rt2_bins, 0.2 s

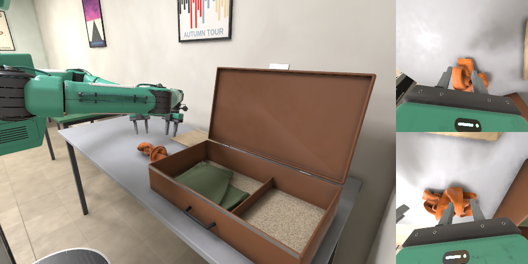R 695 -80 930, -22 1 -97, 25 -97 -6, 41. L 626 105 911, -8 -17 -98, 78 -62 5, 48. Base. Camera 29 -970 1345, 66 67 -35, 71 -71 -1

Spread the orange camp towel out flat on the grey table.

0 130 135 106 124 132 104 161 125 124 111 127 131 139 144 128 128 128
